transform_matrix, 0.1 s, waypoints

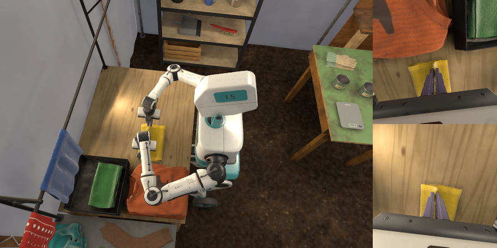R 432 -137 869, 6 0 -100, -100 3 -6, 7. L 433 61 869, 6 -3 -100, 100 -3 6, 5. Base. Camera 236 578 2304, -2 -46 -89, -100 -6 6
right matrix: -0.025 -0.998 0.055 0.432 -1.000 0.025 0.002 -0.137 -0.003 -0.055 -0.998 0.869; gripper: 0.007
left matrix: 0.030 0.998 0.057 0.433 0.999 -0.028 -0.031 0.061 -0.030 0.058 -0.998 0.869; gripper: 0.005
base: 0.000 0.000 0.000

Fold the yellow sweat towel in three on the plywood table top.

right matrix: -0.024 -0.998 0.059 0.427 -1.000 0.024 -0.003 -0.137 0.002 -0.059 -0.998 0.867
left matrix: 0.029 0.998 0.056 0.427 0.999 -0.027 -0.035 0.061 -0.033 0.057 -0.998 0.867
